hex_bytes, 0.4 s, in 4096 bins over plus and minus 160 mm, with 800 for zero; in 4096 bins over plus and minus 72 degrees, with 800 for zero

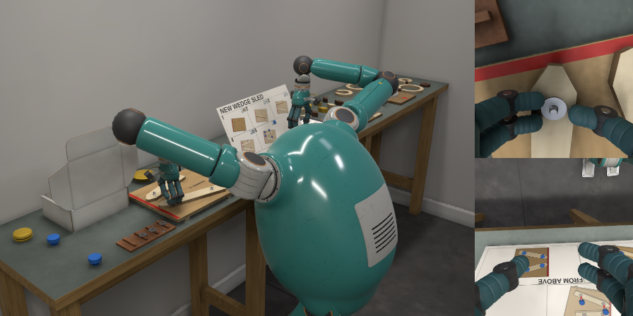R 236 697 1902, 0 100 0, -65 0 -76, 49, tips 0 -34 146, 12 32 147, -12 32 147. L -223 832 1558, 1 100 0, -55 1 83, 21, tips 0 21 130, 12 -16 131, -12 -17 131. Base. Camera 865, 0 40 92, 100 0 0

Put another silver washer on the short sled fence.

8008008008008008009C28008008008008008008008008008047EF789800800800C668008008008007EB7FF8007E3800800800800
